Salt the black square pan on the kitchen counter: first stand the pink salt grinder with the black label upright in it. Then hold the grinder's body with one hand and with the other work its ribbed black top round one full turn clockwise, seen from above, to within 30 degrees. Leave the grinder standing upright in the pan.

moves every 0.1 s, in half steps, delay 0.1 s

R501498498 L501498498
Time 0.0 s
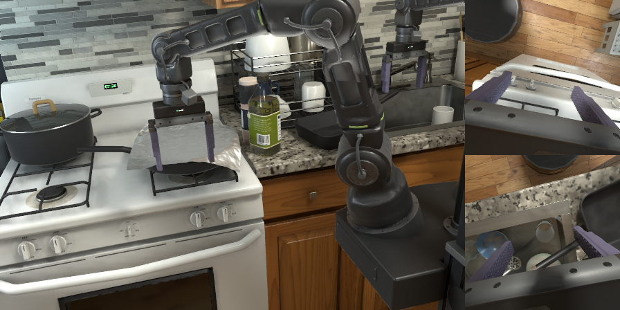C524 R631612606500600500403500477110e661538527 L465613488500600500403500477110e543530457

R501492498 L501492498
R503478499e501482498 L503478499e500482500
R504464497e501464498 L504464497e503464499
R504458497e500458500 L502456496e500458500
R501462498e500460500 L501460498e500460500
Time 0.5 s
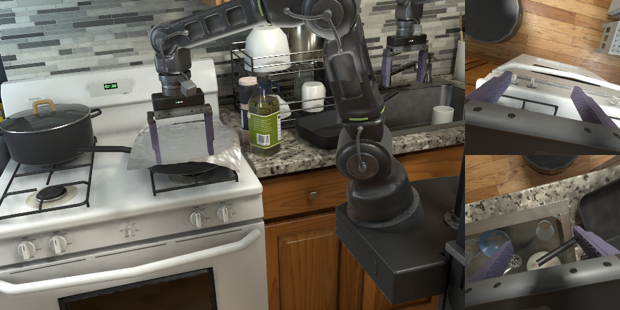C524 R631606606500600500403500477110e661534527 L465607488500600500403500477110e543526457

R501472498e499466502 L501472498e497466501
L503488499
R503496499
hold
hold
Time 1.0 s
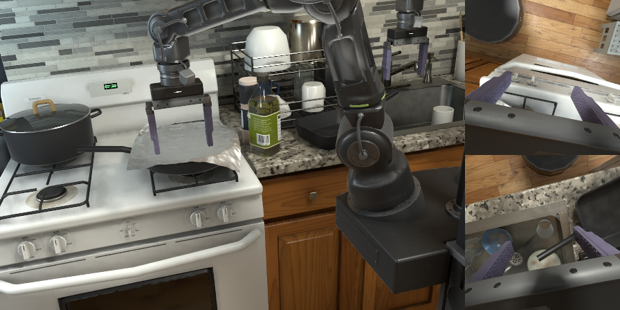C524 R631602606500600500403500477110e661527527 L465602488500600500403500477110e542519457

hold
R499502493 L508484515504498502470
R494504488 L517468535505498503500
R492506485 L526452557507496503500
R489510481 L533444575512494503500
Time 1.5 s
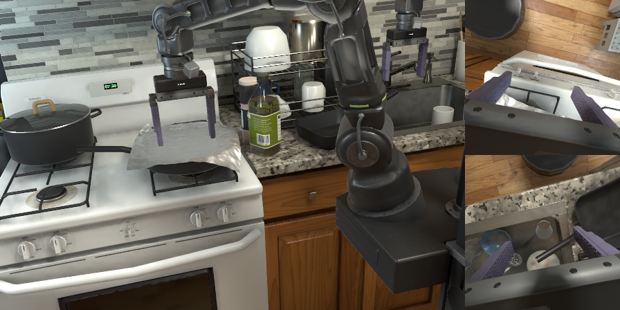C524 R630603604500600500403500477110e661527526 L468596495498600503403499475104e545519456

R488510479 L537446586512494503500
R488510479 L538452589512494503500
R488508479 L539458591512494503500
R488508479 L539462594514496504500
R488510479 L541468595514496502500
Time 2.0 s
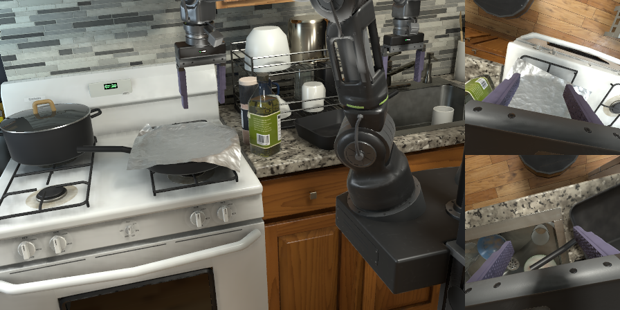C524 R626606599500600500403500477110e662525523 L479583521494599514405499470080e547518456

R488510479499502502500 L541472595513494502500
R484508477490516511500 L541476595512494503500
R482508474482532520500 L540478597514494504500
R482508474475542526500 L544484598514496504500
R479508474470548530500 L542486598512496503500
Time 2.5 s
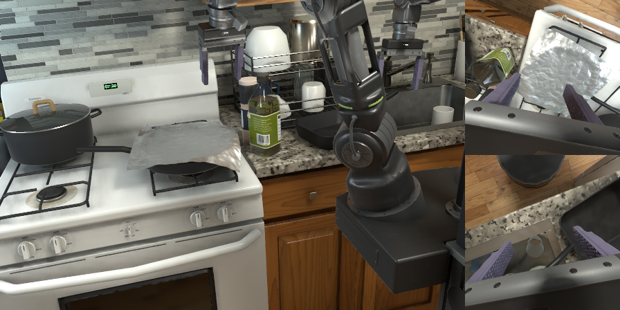C524 R621609593486598489401486499110e663525524 L490577549490596525406500465080e541519460

R479506474469550532500 L543490596
R479504474469550532500 L543494596
R478504476469550532500 L541500595502500501500
R477504478469550532500 L540504597
R478504481469550532500 L540510597
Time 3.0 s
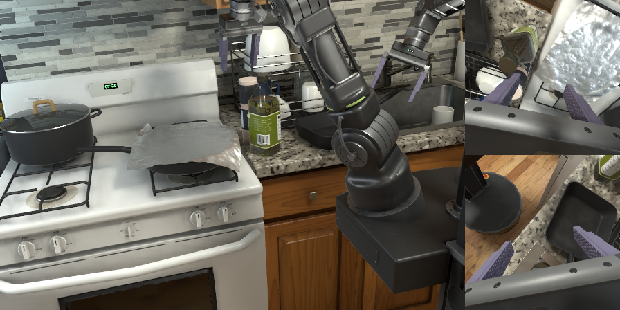C524 R615611587453585478418467547110e668526525 L500577573489596527407500463080e530523472

R478504481471550533500 L539516594
R479502483472550531500 L533524584
R479502483470550530500 L526530570
R479504483469550532500 L516530545e507514541
R482502487469550532500 L505524522e508504520
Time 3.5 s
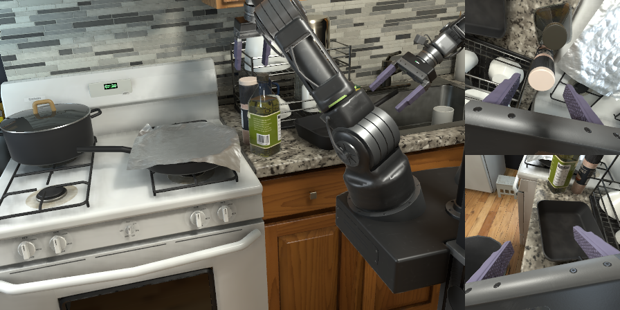C524 R608612583421560488463468587110e676526521 L510583597489596527407500463080e524534494

R481502489470550530500 L501510507
R480504491472550531500
R481504493473546529500
R486504498477540525500
R491504500482528518500
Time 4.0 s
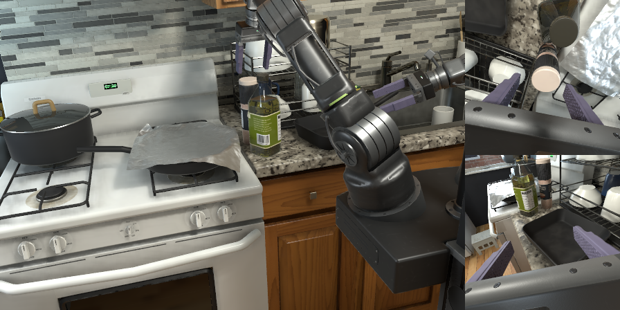C524 R603614581408534518517494598110e681525517 L510586599489596527407500463080e525534497

R496502500490518513500
R496500498495510506500
hold
hold
hold
hold
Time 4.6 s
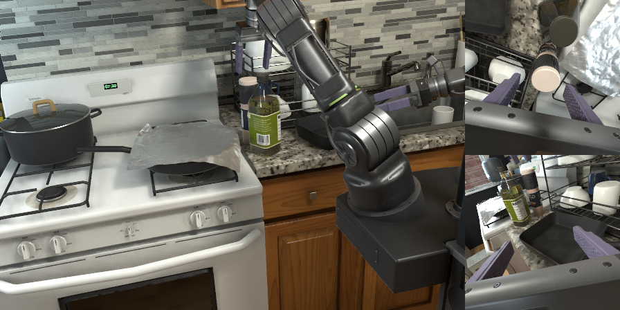C524 R602615581408530525526500596110e681525517 L510586599489596527407500463080e525534497

hold
R501496498 L502498496
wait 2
L499498497
hold
L499500497
L496516498
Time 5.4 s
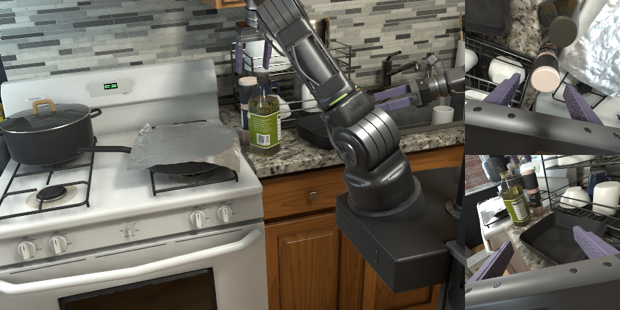C524 R602614581408530525526500597110e681525517 L510586599489596527407500463080e525534497

L490538502
L485562508
L487576514
L490572515
L491556514502500501460
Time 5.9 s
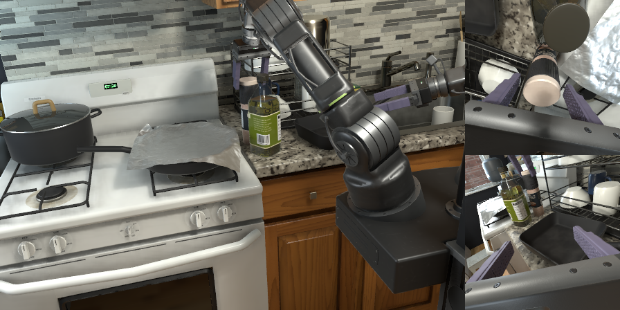C524 R602614581408530525526500597110e681525517 L507601602489596527407500463080e522536498

R502498496 L496538509502500501460
L500522504500500500460
L500510500
L501502498500500500460
L501498498500500500460
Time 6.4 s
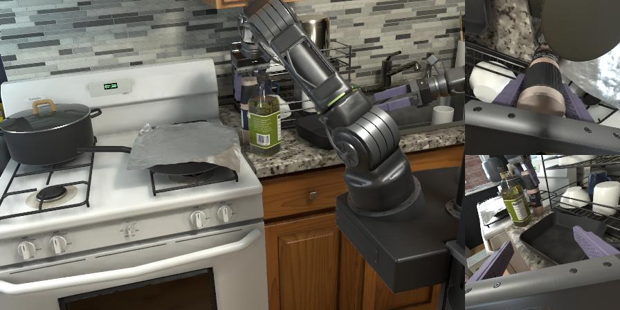C524 R602614581408530525526500597110e681525517 L506609604489596527407500463061e521539501

L501498498500500500490
L501498498500500500490
L501496498500500500490
L502482496
L505466498
L518442500502500501500
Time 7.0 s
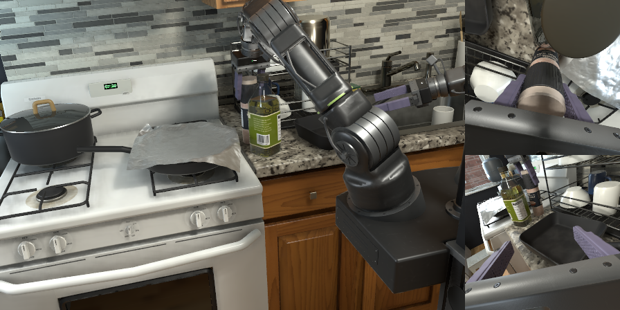C524 R602614581408530525526500597110e681525517 L506606604489596527407500463061e521539501

L529426499
L547422498
L562434501
L559456501
L545478499
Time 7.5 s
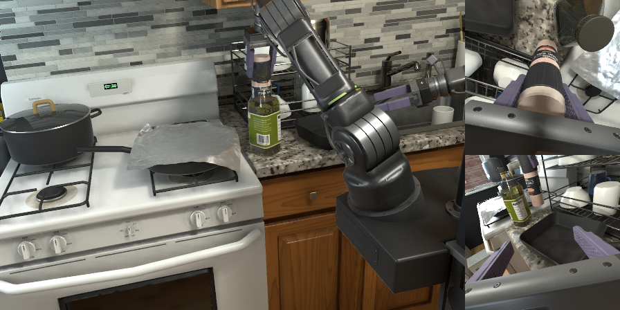C524 R602614581408530525526500597110e681525517 L518590604489596527407500463061e526536501

L523490498
hold
hold
hold
hold
L522496491
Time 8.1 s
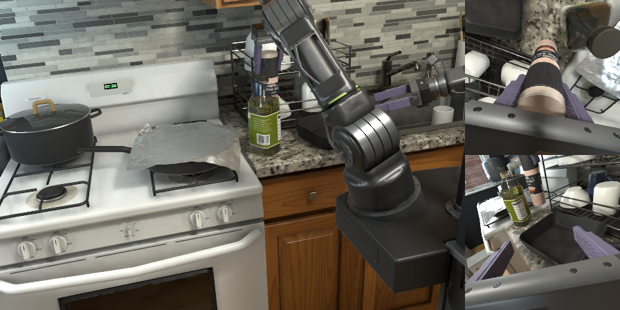C524 R602614581408530525526500597110e681525517 L522589604489596528407500463061e528534501

L546494482
L571492476e510486485
L584492471
L590494470
R496500498500500500476 L592492470
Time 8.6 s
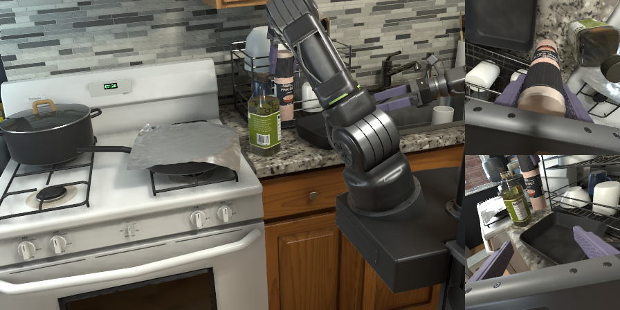C524 R602614581408530525526500597110e681525517 L536589600489595528407500463061e531531497

R482504500 L592496469
R465508503 L590502470
R446514506502498501500 L585512470
R431520509 L579526473
R424522510 L556552480
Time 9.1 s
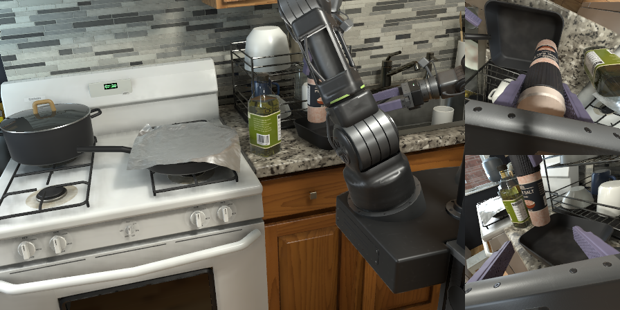C524 R594616582407529524525500597104e678527522 L561590592489595528407500463061e536527495

R423522512501500498500 L530572488
R423522512 L511562492
R427522514500500500500 L503540495
R439518513 L500524496
R448514511e460516523 L499514497
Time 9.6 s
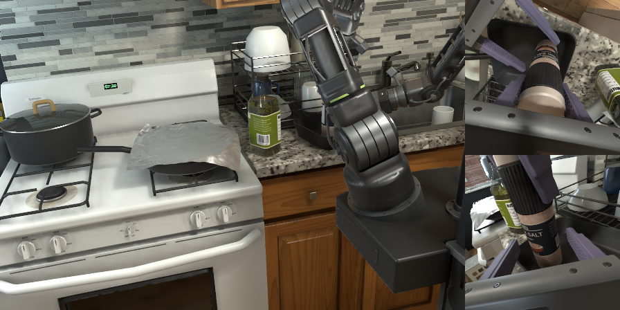C524 R571624587407530523524500597086e665534536 L570607589489595528407500463061e537528497

R463510507 L501506498
R479506503 L499502497
R491502500
hold
R501498498
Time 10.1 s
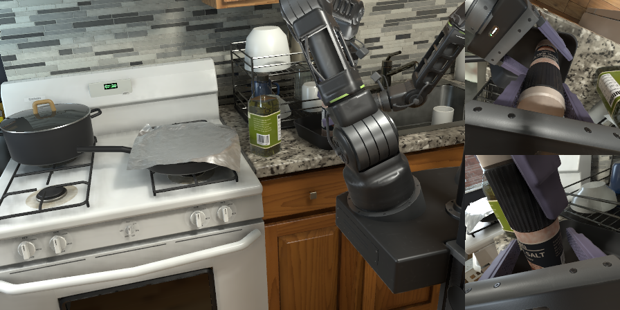C524 R564626589407530523524500597086e660535538 L569608589489596528407500463061e537528497

hold
L501496498
hold
hold
hold
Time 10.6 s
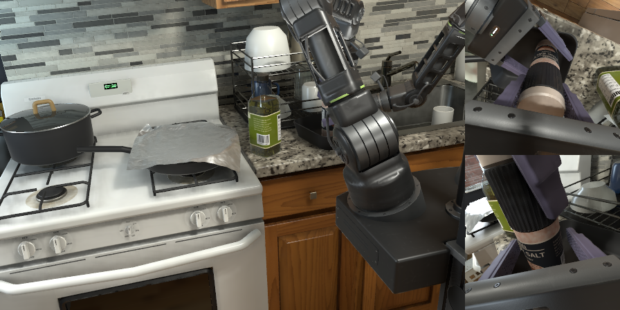C524 R564626589407530523524500597086e660535538 L569608589489596527407500463061e537528497

L499498497500500500519
hold
hold
hold
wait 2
L501500498500498500500
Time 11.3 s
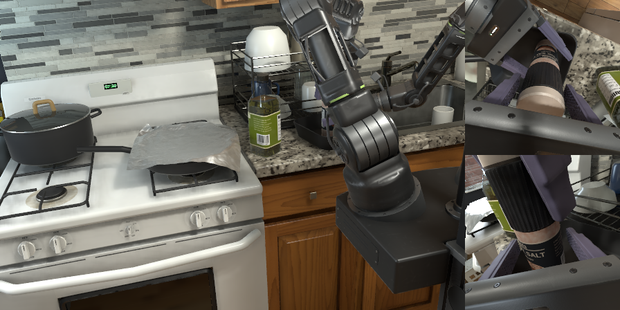C524 R564626589407530523524500597086e660535538 L569608589489596527407500463080e537528497

R501498498 L500502496496480498500
R502496501 L499504493489456495500
L502504492484432488500
L502502490482412482500
R501498498 L504500491483402479500e522514533
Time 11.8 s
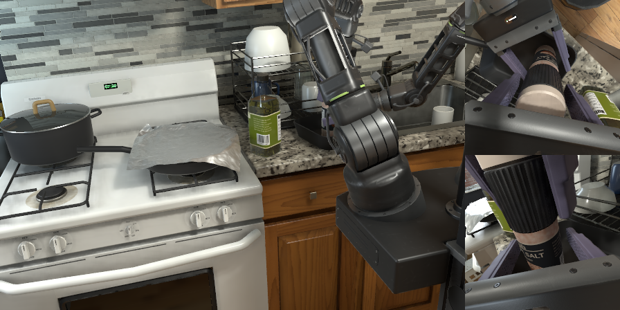C524 R565626589407530523524500597086e660535538 L569609588488598513430500429080e540530503

L506500492489400477500
L505498494495400482500
L502498496499400488500
L501498498501402494500
L501498498501402498500
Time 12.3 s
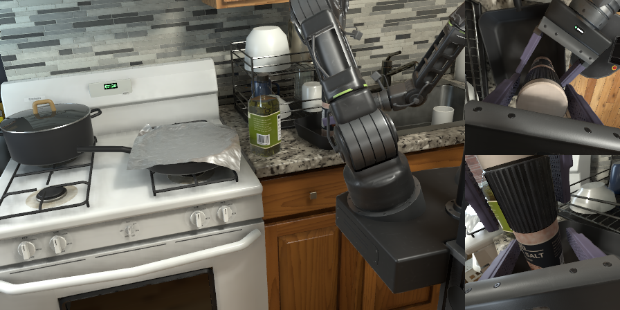C524 R565626589407530523524500597086e660535538 L570609587500600499528499404080e544532507

L501500498500400500500
R501498498500500500460 L502500496500402500500e531488495
R501498498500500500460 L501498498502422501500e537486493
R501498498500500500460 L501496498502450501500e529492496
L499498497500464500500
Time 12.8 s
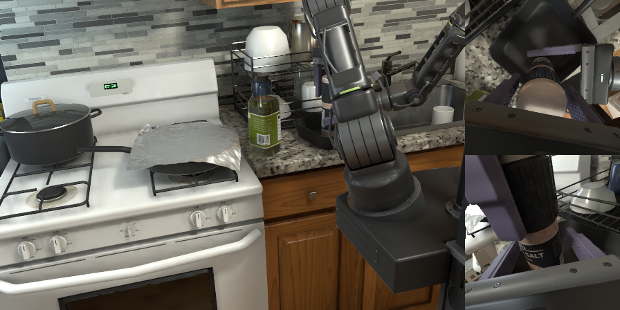C524 R565626589407530523524500597086e660535538 L570609587500600500588500452080e551529506

L501498498500466500500e528494498
R499500497500500500460 L501500498499466502500e555490495
R502500496500500500460 L502500496499466502460e578492495
R501498498500500500460 L500500496500464500460e588498496
R501498498500500500490 L498498499502466501460e588504497
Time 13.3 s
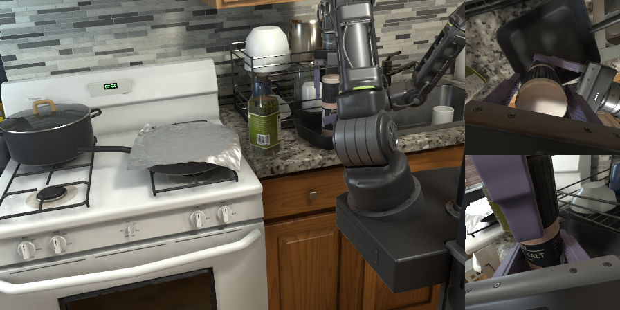C524 R565626589407530523524500597059e660535538 L571610587500600499598499480080e562527504

R501498498500500500490 L497496501502478501500e555506500
R501498498500500500490 L496496498
L495498497500498500460
L497498496500500500460
L499498497500500500490
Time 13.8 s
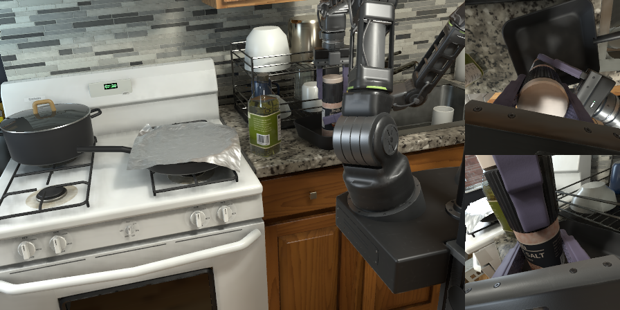C524 R565626589407530523524500597059e660535538 L570609587500600500600500494062e574528504

L499498497500504500490
L499498497500524500490
L499498497500548500500
L499498497500574500500
L499498497500594500500
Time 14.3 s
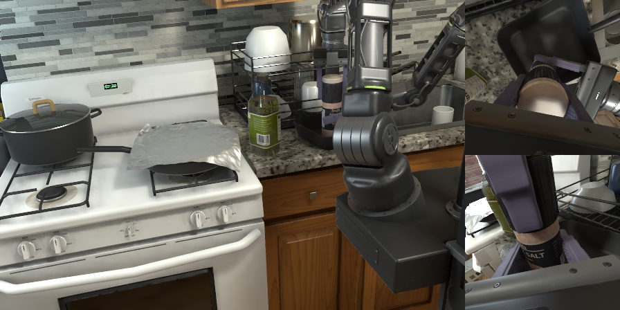C524 R565626589407530523525500597059e660535538 L570609587500600500592500460062e571527504

L500498496500602500500
L500498496500604500500
L502498496500604500500
L502498496498602499500
L502500496498602499500
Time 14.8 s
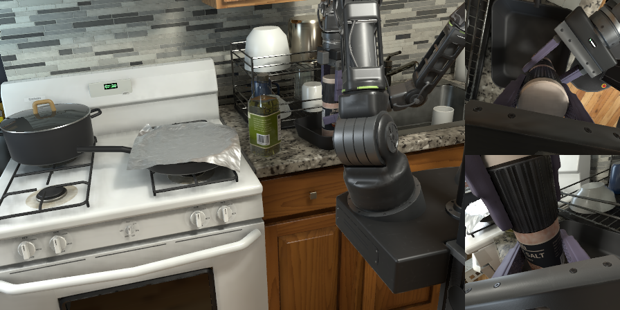C524 R565626589407530524525500597059e660535538 L570609587499600500526500404062e566527504

L500500496498604499500
L500500496498604499500
L500500496498602499500
L501498494498602499500
L501498494498604499500
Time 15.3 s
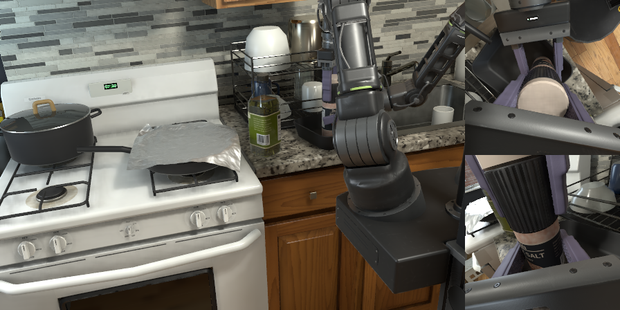C524 R565626589407530523524500597059e660535538 L570609588500600501427500432062e559527504

L501500494498604499500
L500500496498604499500
L500500496498604499500
L501500494498602499500
L501498494500602500500
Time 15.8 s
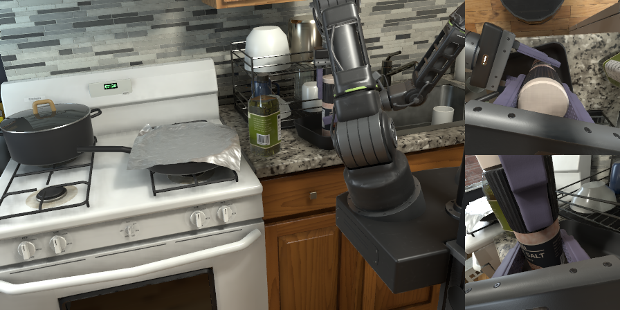C524 R565626589408530523524500597059e660535538 L570609588500600501403500524062e554528505

L501498494499604502500
L500500496497604501500
L500500496498602499500
L498500495498602499500
L498498495500604500500
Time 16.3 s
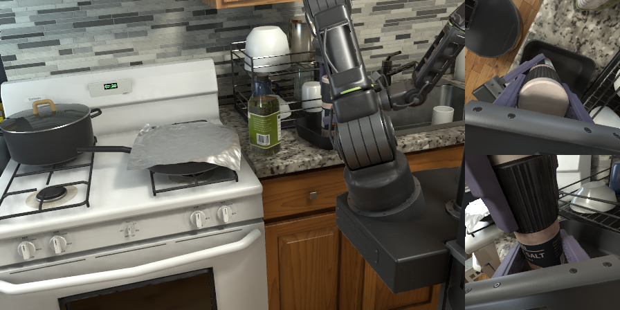C524 R564626589408530523524500597059e660535538 L571609588500600501458500591062e550529506

L500498496500604500500e494504504
L499498497499602502500
L499498497499602502500
L497498496500604500500
L497500496500604500500
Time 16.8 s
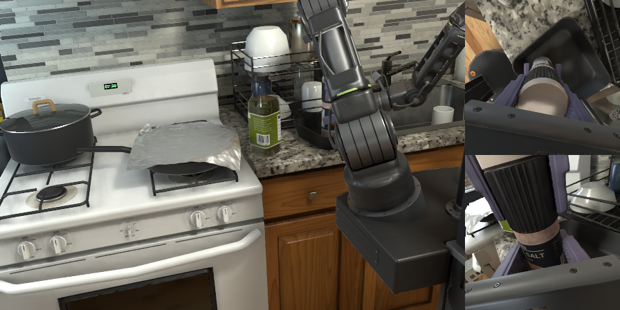C524 R565626589408530523525500597059e660535538 L571609587500600500561500579062e546531506

L499498497500602500500
L499498497500600500500
L499498497500594500500
L499498497500572500500
L501498498500546500500
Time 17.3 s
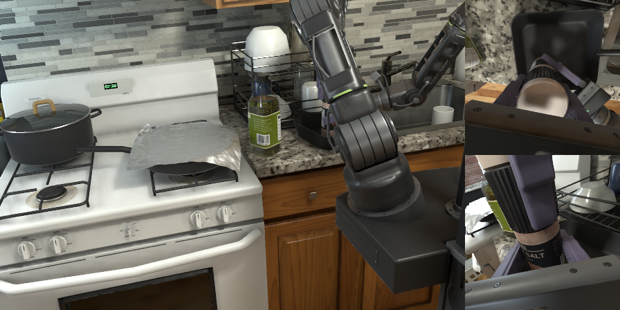C524 R565626589408530523525500597059e660535538 L570609587500600500600500504062e543532508

L502498496500522500500
hold
L499500497500502500500
hold
hold
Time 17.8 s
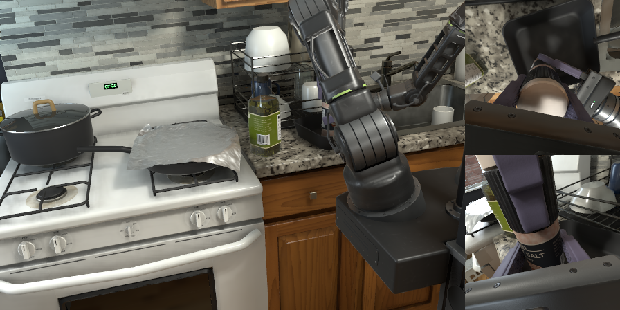C524 R565626589408530523525500597059e660535538 L570609587500600500600500494062e542533508

R501498498502500501529 L502498496500500500527
hold
hold
L501498498
R501498498
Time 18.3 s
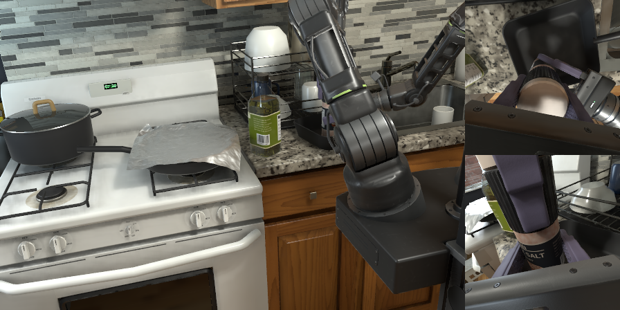C524 R565626589408530524525500597062e660535538 L570609587500600500600500494062e542532507

hold
hold
hold
hold
hold
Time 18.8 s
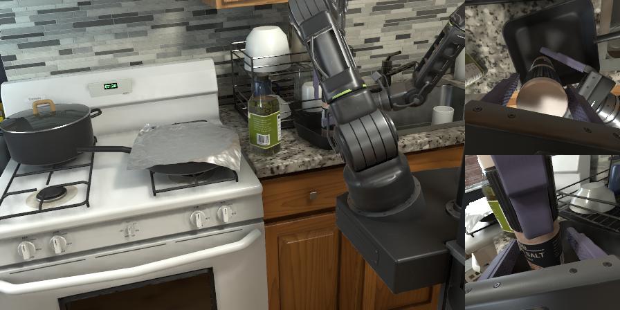C524 R565626589407530524525500597088e660535538 L570609587500600500600500494088e543533508

R504498497 L501498494
R521490492 L499494475
R544482487 L498486453
R567472481 L497474428506500501500
R586464477 L496464410512500499500
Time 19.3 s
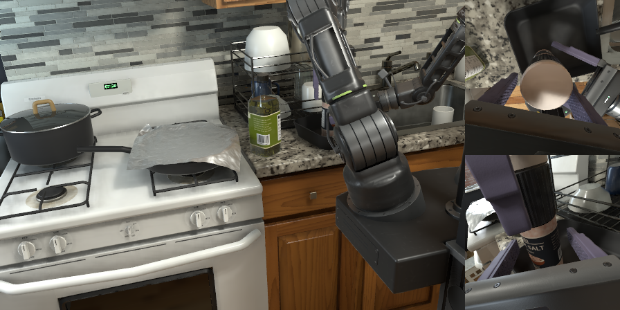C524 R574622587408530524525499597088e666532533 L570606578500600502600500493089e540527498

R594462474 L495460403512500499500
R589464476 L493460408512500499500
R570472482 L496466429507500499500
R551480486 L497476450504500500500
R525490494 L498488477
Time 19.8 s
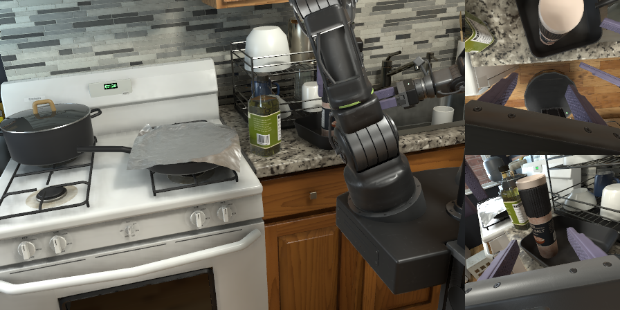C524 R595614581408530524525499597088e679526519 L569597556501599512600500494089e539520469

hold
R500500500
hold
L500498496
hold
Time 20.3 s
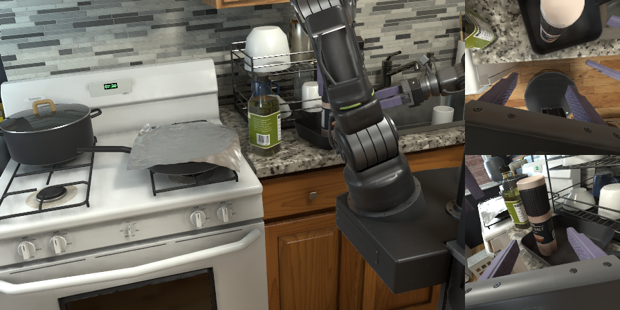C524 R596614581407530524525500597088e679526519 L568597556501599512600500493089e539520469

hold
hold
hold
hold
hold
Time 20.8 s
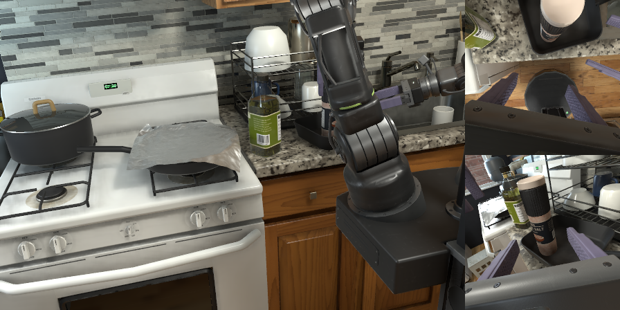C524 R596614581407530524525500597088e679526519 L568597556501599512600500493089e539520469

hold
hold
hold
hold
hold
